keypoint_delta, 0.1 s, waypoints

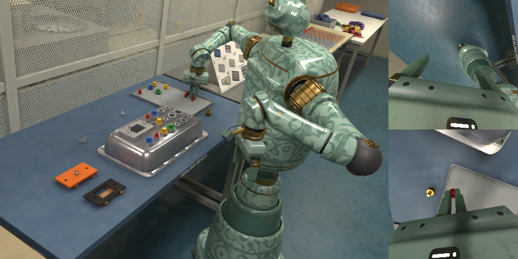R 104 740 1663, 1 100 1, -100 1 -1, 10. L 239 628 928, 0 100 0, -22 0 98, 110. Base. Camera 839, 7 48 87, 99 -15 0

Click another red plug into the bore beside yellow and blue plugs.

R473468435488499498508499498 L501500500499500500499500500 B501500500
